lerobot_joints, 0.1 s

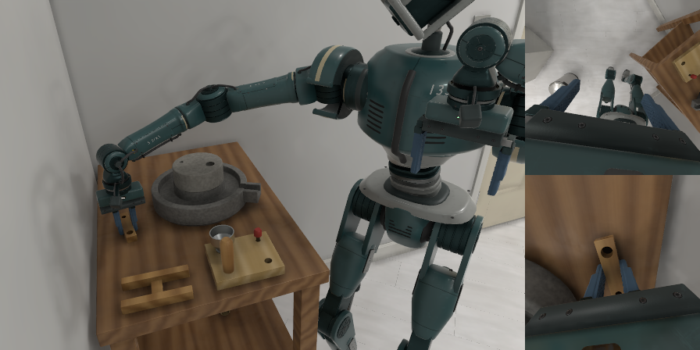R joints 69 59 -83 46 -90 75 -80, 495 -573 13, 1 0 -100, 91 -41 1, 26. L joints 108 45 -71 122 -61 108 -96, 316 156 332, 0 0 -100, 0 -100 0, 110. Torso joints 433. Base. Camera 957 278 666, -68 -55 -49, -62 78 -3
{"right_j1.pos": 69.4, "right_j2.pos": 58.9, "right_j3.pos": -82.7, "right_j4.pos": 45.6, "right_j5.pos": -90.1, "right_j6.pos": 74.8, "right_j7.pos": -79.5, "right_grip.pos": 24, "left_j1.pos": 108.0, "left_j2.pos": 44.9, "left_j3.pos": -71.4, "left_j4.pos": 122.0, "left_j5.pos": -61.3, "left_j6.pos": 108.3, "left_j7.pos": -95.9, "left_grip.pos": 100, "t1.pos": 433.4, "forward.pos": 0.0, "left.pos": 0.0, "turn_left.pos": 0.0}

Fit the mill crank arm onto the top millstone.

{"right_j1.pos": 69.6, "right_j2.pos": 59.1, "right_j3.pos": -82.7, "right_j4.pos": 46.0, "right_j5.pos": -90.2, "right_j6.pos": 75.0, "right_j7.pos": -79.4, "right_grip.pos": 0, "left_j1.pos": 108.0, "left_j2.pos": 44.9, "left_j3.pos": -71.4, "left_j4.pos": 122.0, "left_j5.pos": -61.3, "left_j6.pos": 108.3, "left_j7.pos": -95.9, "left_grip.pos": 100, "t1.pos": 433.4, "forward.pos": -0.1, "left.pos": -0.1, "turn_left.pos": 0.0}
